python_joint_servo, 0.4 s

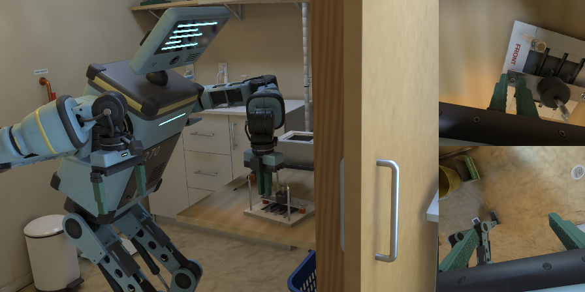R joints 108 104 -56 129 107 -105 39, 295 -467 171, 0 0 -100, -19 -98 0, 110. L joints 128 4 -100 85 -82 82 -28, 489 -48 49, 0 1 -100, 95 -30 -1, 14. Torso joints 353. Base. Camera 913 -1279 542, -40 88 -26, 92 40 -7
right.servo_j([1.893, 1.821, -0.980, 2.256, 1.860, -1.824, 0.676])
right.gripper.move(0.110)
left.servo_j([2.233, 0.067, -1.746, 1.478, -1.428, 1.424, -0.487])
left.gripper.move(0.014)
torso.move(0.353)
base.move(0.000, 0.000, 0.000)

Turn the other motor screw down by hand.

right.servo_j([1.895, 1.820, -0.976, 2.255, 1.863, -1.828, 0.677])
left.servo_j([2.275, 0.060, -1.793, 1.483, -1.386, 1.380, 0.436])
torso.move(0.352)
